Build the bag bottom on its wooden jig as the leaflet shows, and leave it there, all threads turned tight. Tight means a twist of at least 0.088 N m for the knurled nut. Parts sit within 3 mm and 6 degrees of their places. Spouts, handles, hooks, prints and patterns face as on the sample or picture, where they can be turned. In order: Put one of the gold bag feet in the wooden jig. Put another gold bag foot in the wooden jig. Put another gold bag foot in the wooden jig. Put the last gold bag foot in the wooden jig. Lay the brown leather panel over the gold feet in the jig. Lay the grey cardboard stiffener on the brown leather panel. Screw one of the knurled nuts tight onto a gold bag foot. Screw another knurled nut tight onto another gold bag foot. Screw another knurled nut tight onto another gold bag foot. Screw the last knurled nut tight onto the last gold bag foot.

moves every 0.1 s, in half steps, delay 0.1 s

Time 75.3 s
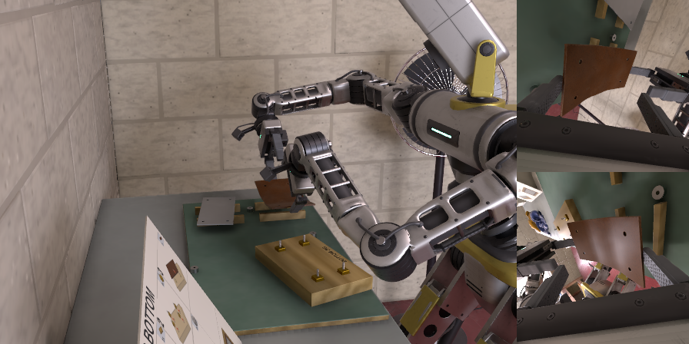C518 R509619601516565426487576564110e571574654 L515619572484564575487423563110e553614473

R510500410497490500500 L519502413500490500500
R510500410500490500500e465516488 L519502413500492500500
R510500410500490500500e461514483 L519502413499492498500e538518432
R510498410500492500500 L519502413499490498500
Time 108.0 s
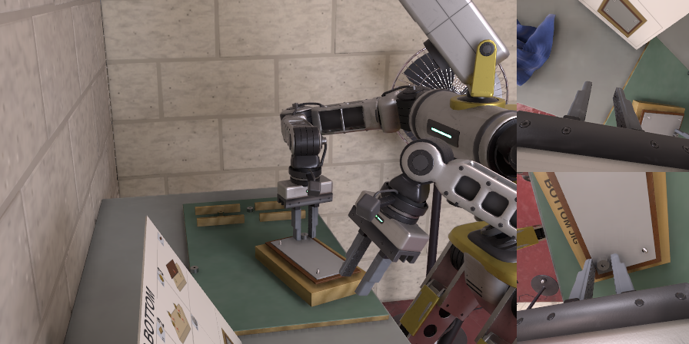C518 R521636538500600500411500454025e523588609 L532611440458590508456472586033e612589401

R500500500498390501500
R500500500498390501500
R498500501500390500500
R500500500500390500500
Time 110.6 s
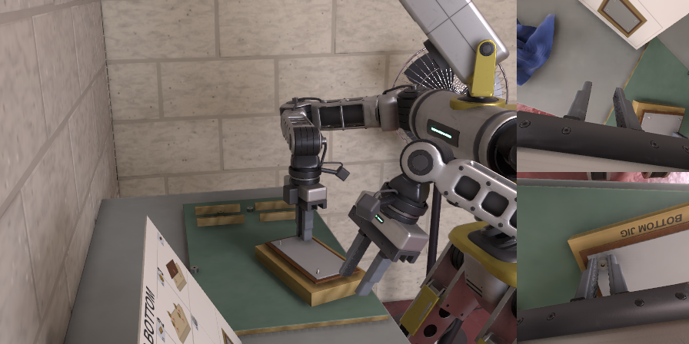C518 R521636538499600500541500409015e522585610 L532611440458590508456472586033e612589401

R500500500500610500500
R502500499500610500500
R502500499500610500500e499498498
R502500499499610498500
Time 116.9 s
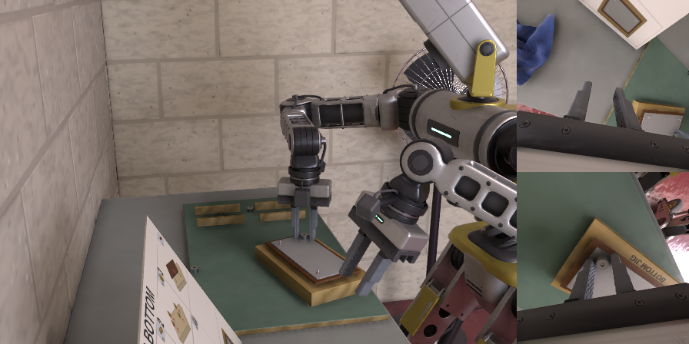C518 R521636537500600499598499480025e522583610 L532611440458590508456472586033e612589401

R500500500500500500475
hold
hold
hold
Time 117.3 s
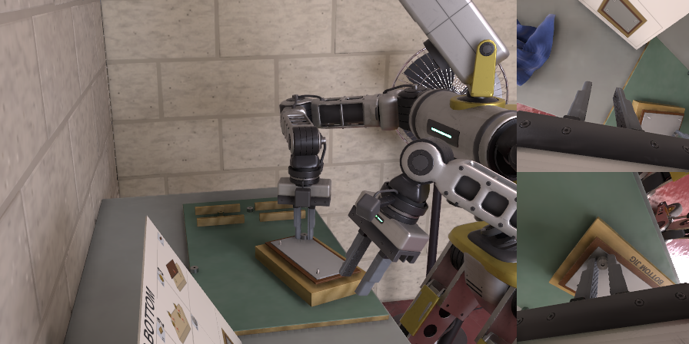C518 R521636537500600499598499482015e522583610 L532611440458590508456472586033e612589401

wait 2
R500500500500548500500
R500500500500594500500
R500500500500608500500
R500500500500610500500
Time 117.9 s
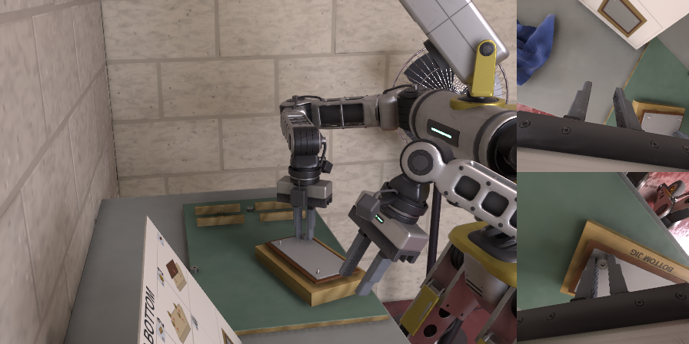C518 R521636537500600499586500449015e522584610 L532611440458590508456472586033e612589401

R500500500500610500500
R500500500500610500500e500502500
R500500500499610498500
R500500500499610498500
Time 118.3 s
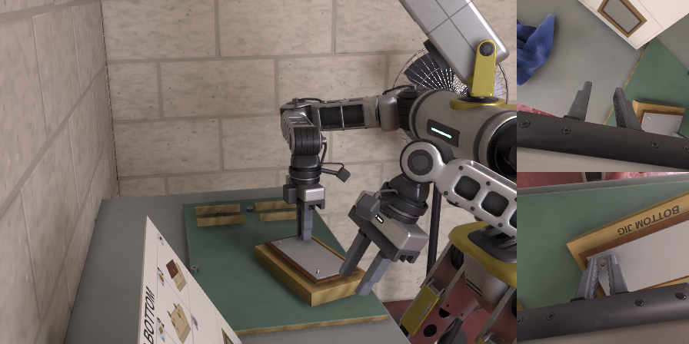C518 R521636538499600499521499402015e522585610 L532611440458590508456472586033e612589401

R502500499500610497500
R502500499502612499500
R502500499500612500500
R502500499500602500500
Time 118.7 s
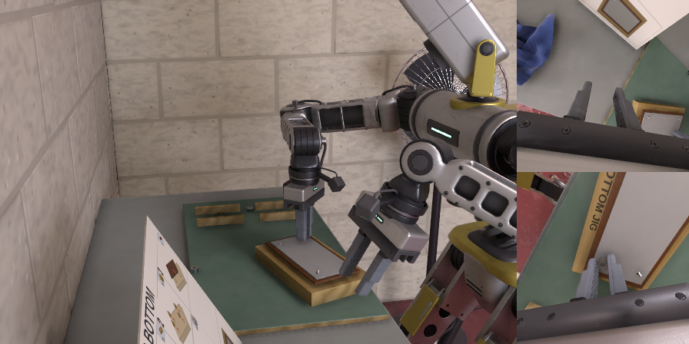C518 R521636538500600500441500419015e522587610 L532611440458590508456472586033e612589401

R502500499499564498500
hold
hold
hold
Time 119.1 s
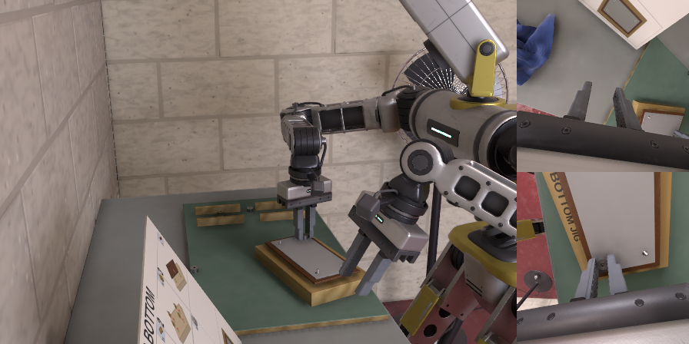C518 R521636538500600500410500456015e523588610 L532611440458590508456472586033e612589401

R500500497500548500500
R500500497500594500500e499500498
R500500497500608500500
R499500498499610498500
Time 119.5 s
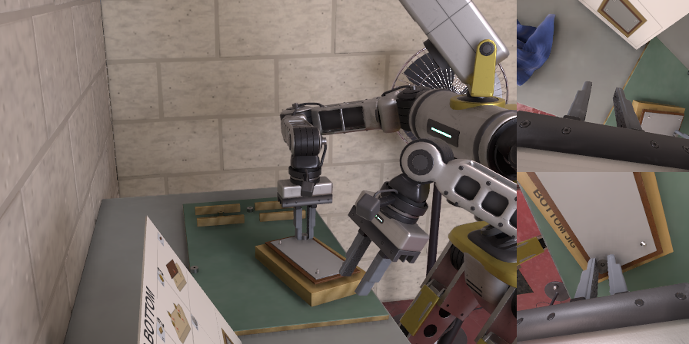C518 R521636538500600501401500489015e522588609 L532611440458590508456472586033e612589401

R499500498497612500500
R499500498498606501500
R499500498500566500500
R499500498500524500500
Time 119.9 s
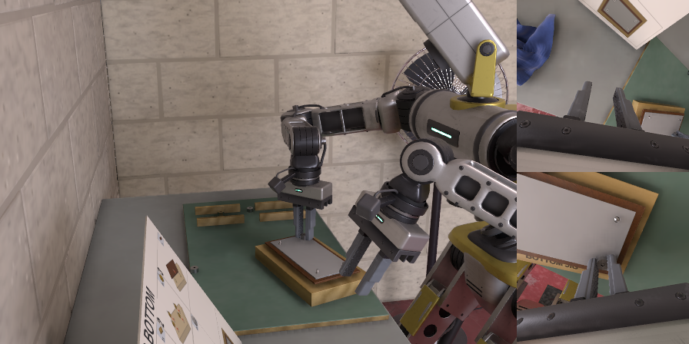C518 R521636538500600500418500557015e523590609 L532611440458590508456472586033e612589401

hold
hold
R499500498500548500500
R499500498500594500500
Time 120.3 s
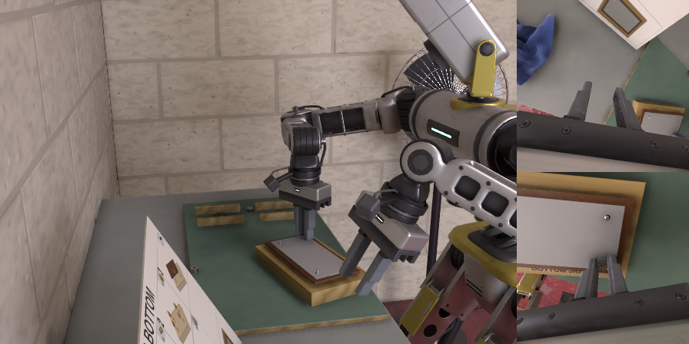C518 R521636538501600500430500572015e523590609 L532611440458590508456472586033e612589401

R499500498500610500500
R499500498500612500500
R499500498500612500500
R499500498500606500500
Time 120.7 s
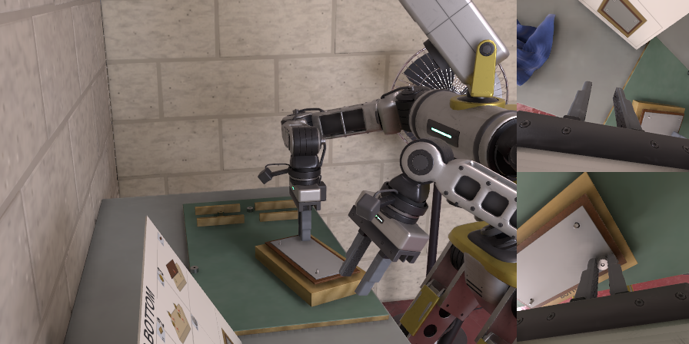C518 R521636538501600500498500600015e523593609 L532611440458590508456472586033e612589401

R500500500500568500500
hold
hold
hold
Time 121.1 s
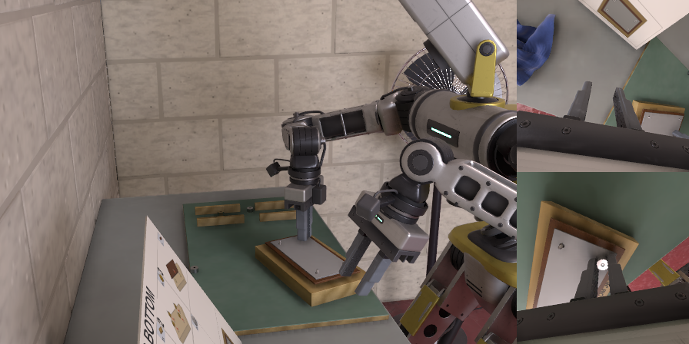C518 R521636538501600499545500589015e524594609 L532611440458590508456472586033e612589401

R500500500500502500510
hold
hold
hold
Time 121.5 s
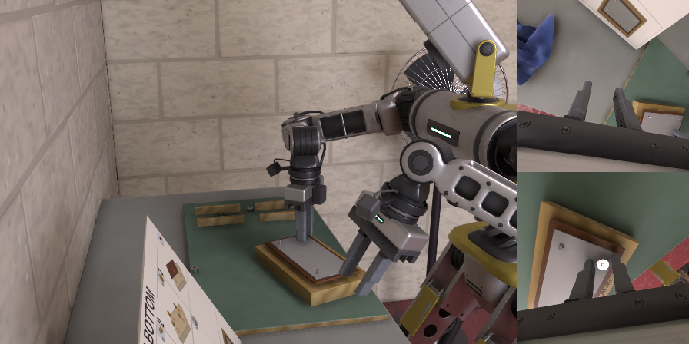C518 R521636538501600499546500589025e524594609 L532611440458590508456472586033e612589401

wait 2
R500500500500454500500
R500500500500408500500
R500500500498392501500e497482502
R500500500498390501500
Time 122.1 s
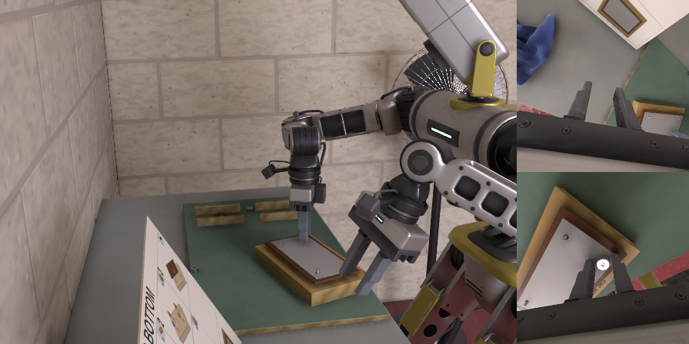C518 R521636538501600500514500599025e524594609 L532611440458590508456472586033e612589401

R500498500500390500500
R500500500501390502500
R499500498498390501500
R500500500500390500500
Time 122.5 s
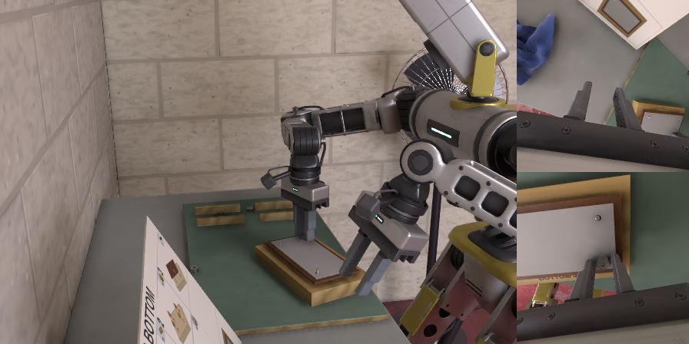C518 R521636538500600500436500577025e523590609 L532611440458590508456472586033e612589401

R498500501500390500500
R500500500500390500500
R500500500500390500500
R500500500498388501500
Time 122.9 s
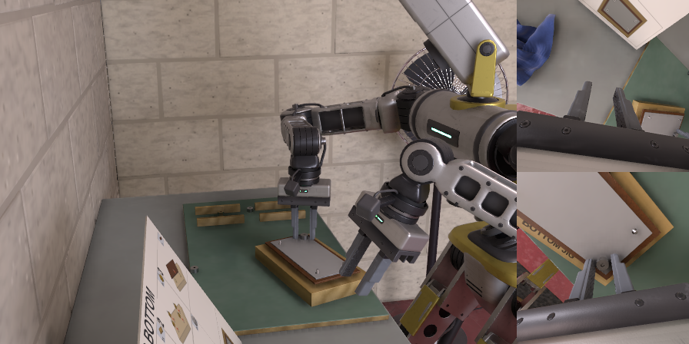C518 R521636538500600500401500515025e523589609 L532611440458590508456472586033e612589401

R500500500498390501500
R500500500500390500500
R500500500500390500500
R500498500500398500500
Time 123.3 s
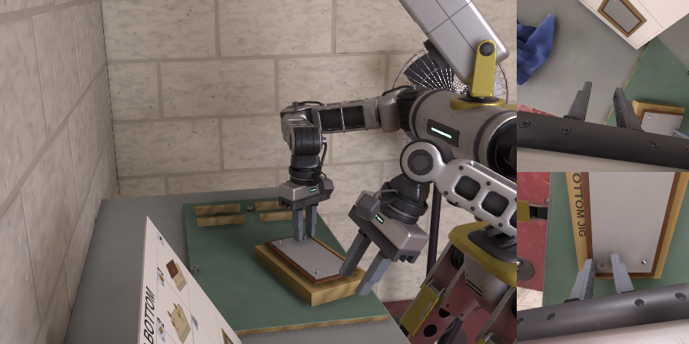C518 R521636538500600499423499437025e522587610 L532611440458590508456472586033e612589401

R500484500500436500500
R498472504500476500500
R486472529500492500500
R473480558500492500500
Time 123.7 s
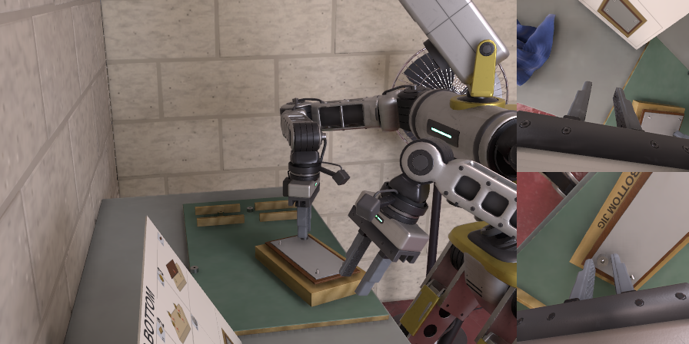C518 R521633538500600499472499404025e522585610 L532611440458590508456472586033e612589401

R462488581500488500500e536482575
R457496592500486500503e544484577
R456502594500484500500e549488573
R456502594500484500500
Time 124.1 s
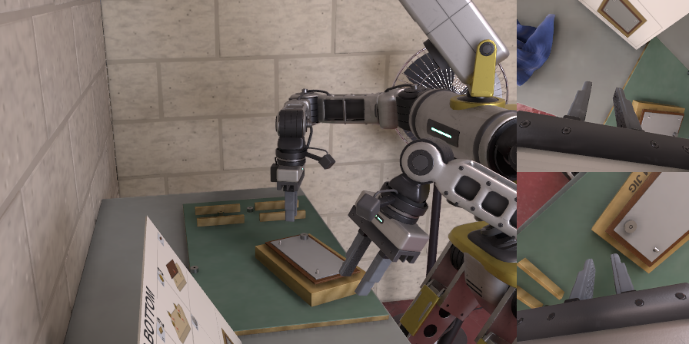C518 R514630554500600499481499402028e530581625 L532611440458590508456472586033e612589401

R454502594501484502500
R455502593503484500500 L500500500
R456502594503484500500
R455502595500484500500
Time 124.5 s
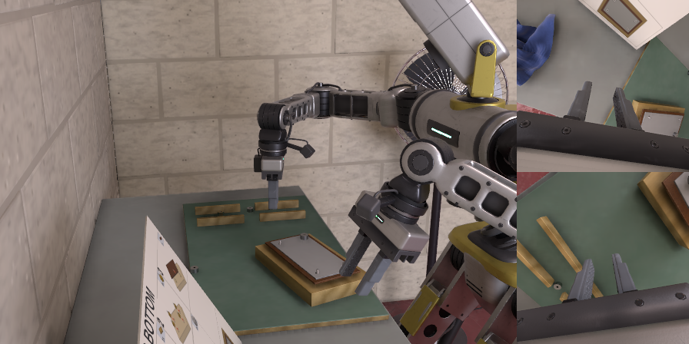C518 R505631572500600499491499400028e541580637 L532611440458590508456472586033e612589401

R455502595500484500500
R457502592501484502503
R462510581501486502500
R468522566500488500500
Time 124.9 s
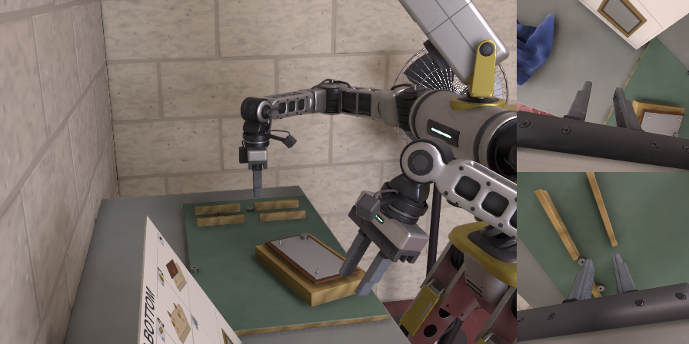C518 R495631596500600499505499400031e549579644 L532611440458590508456472586033e612589401

R480530538
R494530512
R500518500503500500500
R500506500
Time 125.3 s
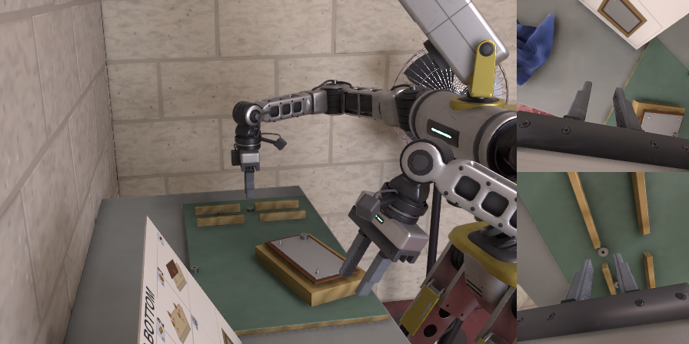C518 R490637605500600499510499400031e551580645 L532611440458590508456472586033e612589401

hold
hold
R502514499
R502528499
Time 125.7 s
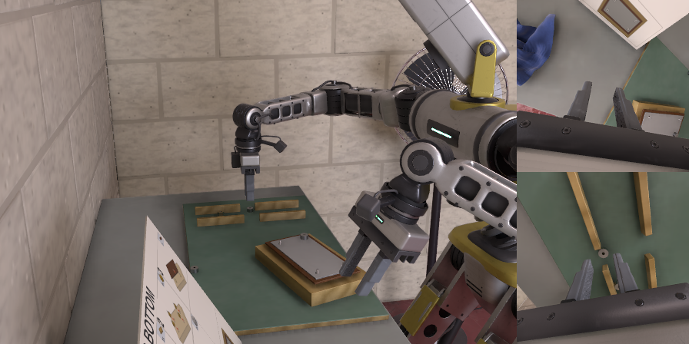C518 R490638605500600500510500400031e550580645 L532611440458590508456472586033e612589401

R502532499
R499528498
R500526500
R500520500
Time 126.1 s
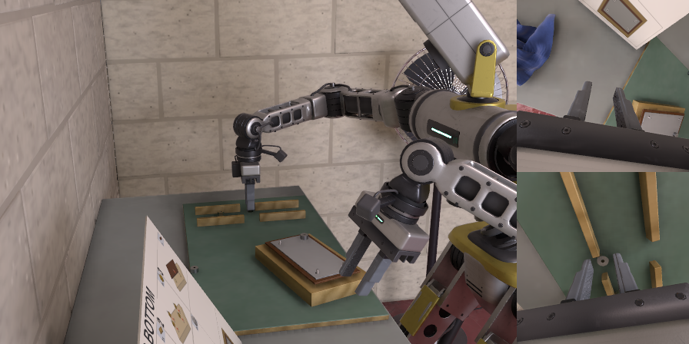C518 R490645605500600500510500400031e550581645 L532611440458590508456472586033e612589401

R500512500
hold
hold
R500498500500500500469
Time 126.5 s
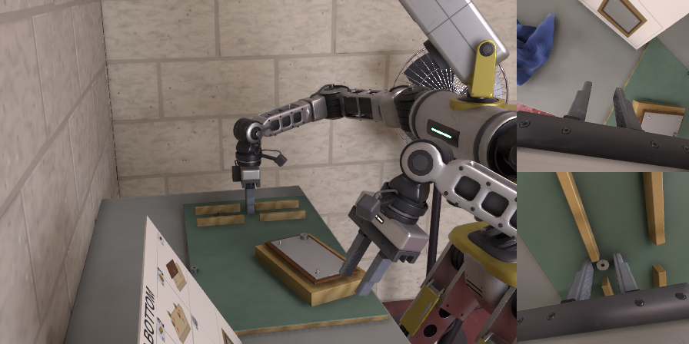C518 R490647605500600500510500400031e550582644 L532611440458590508456472586033e612589401

hold
hold
R500500500
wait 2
R500486500
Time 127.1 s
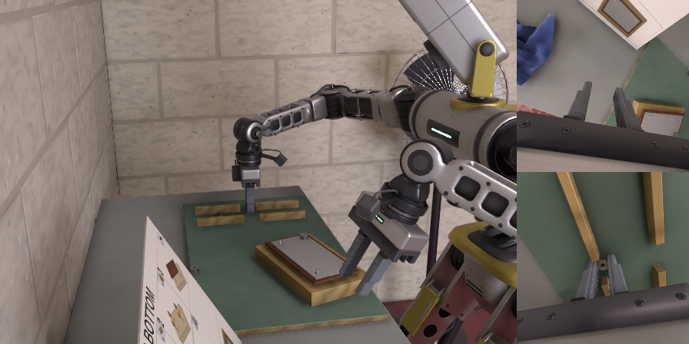C518 R490647605500600500510500400015e550582644 L532611440458590508456472586033e612589401

R500468500
R501440494498498501500
R504424488500494500500e498478501
R510434461500484500500e488482494
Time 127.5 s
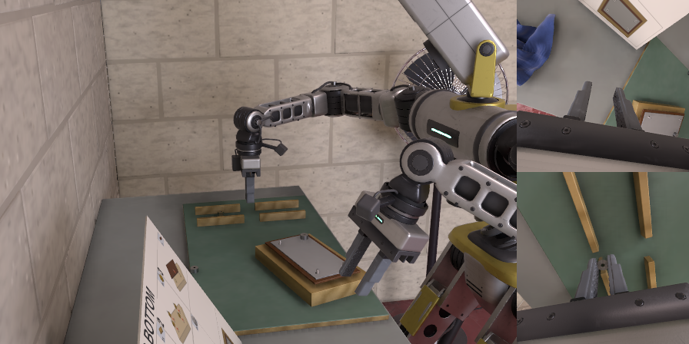C518 R490637604499600500511500401015e551581645 L532611440458590508456472586033e612589401

R516456432500474500500e477494484
R518478419502468499500e466500475
R521490415500466500500
R522494413499466498500
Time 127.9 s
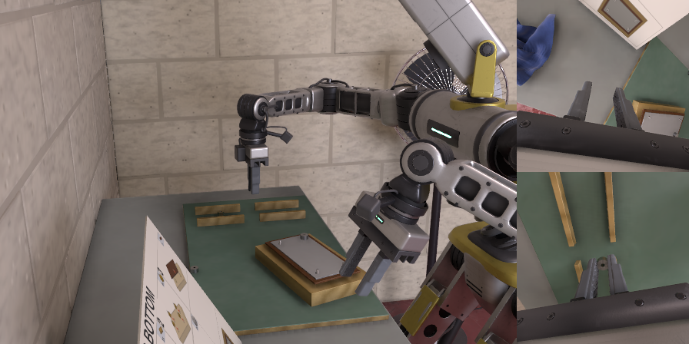C518 R494629590499600500531500405015e546578642 L532612440458590508456472586033e612589401

R521494415499466498500
R521494415500464500500
R521496415500464500500
R521496415500466500500
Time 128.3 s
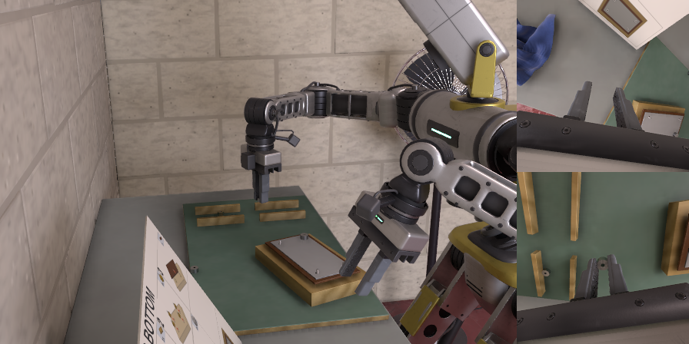C518 R498627571500600500555500417015e537579634 L532611440458590508456472586033e612589401

R521494415500466500500
R521494415498466501500
R521496415498466501500
R521496415500466500500e464492432
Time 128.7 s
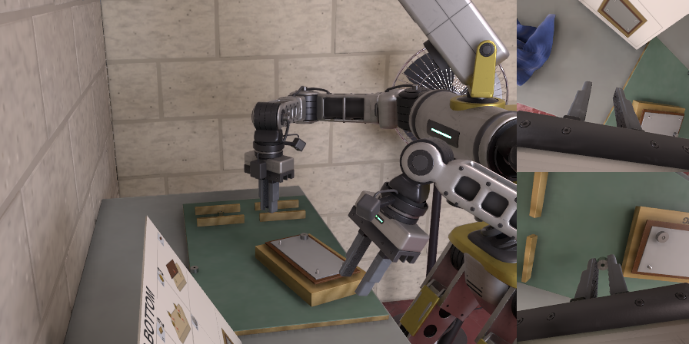C518 R503626552499600500575500434015e527580621 L532611440458590508456472586033e612589401

R522496416500466500500
R519502423499468498500
R516512435499474498500
R510522461500484500500
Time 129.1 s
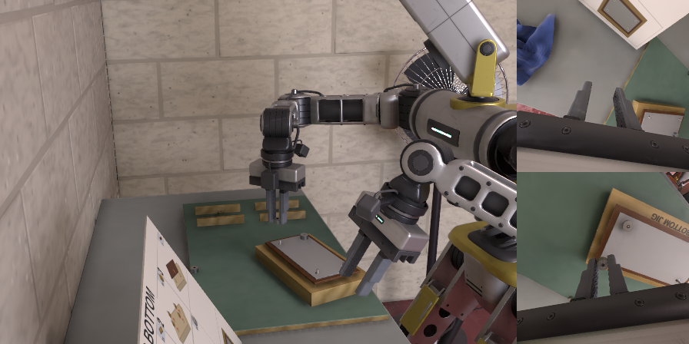C518 R507626534500600500589500454015e520579606 L532611440458590508456472586033e612589401

R504526485
R500518497
hold
hold
